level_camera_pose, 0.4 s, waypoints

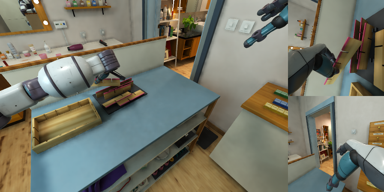R 344 70 417, -30 69 66, 57 -42 70, 119, tips 21 -14 152, 30 130 154, 6 130 155. L -284 400 638, -63 77 4, 3 8 -100, 0, tips 21 -49 153, 30 -68 154, 6 -69 154. Base. Camera 1398, 0 63 77, 100 0 0
R586518354470569566557458570119t500500500i500500500m500500500 L429600410437577504503508400000t500500500i500500500m500500500 B500500500

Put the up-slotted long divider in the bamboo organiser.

L424601398447578533454506412000t502482493i500511495m500505498
